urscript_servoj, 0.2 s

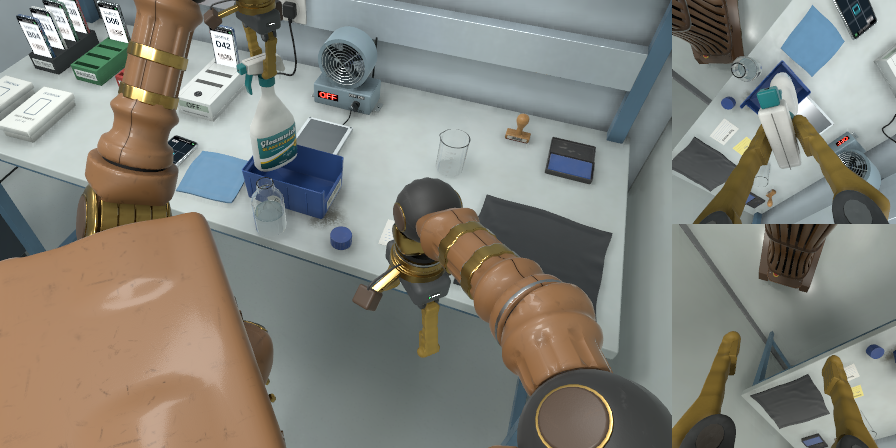R joints 126 7 70 104 122 70 -95, 363 31 264, 0 0 -100, 0 100 0, 100. L joints 153 18 -54 85 14 -65 -45, 342 604 331, 0 0 -100, -27 96 0, 23. Torso joints 463. Camera 122 -289 892, 25 61 -75, 92 -39 0
servoj([2.1993, 0.1237, 1.2275, 1.8086, 2.1380, 1.2293, -1.6659]) # right
rq_move(0) # right
servoj([2.6742, 0.3113, -0.9386, 1.4807, 0.2413, -1.1422, -0.7903]) # left
rq_move(197) # left
set_torso([0.463])

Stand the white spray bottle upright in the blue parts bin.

servoj([2.2010, 0.1262, 1.2281, 1.8117, 2.1384, 1.2294, -1.6652]) # right
servoj([2.6229, 0.3413, -0.9169, 1.5445, 0.2728, -1.0328, -0.8157]) # left
rq_move(254) # left
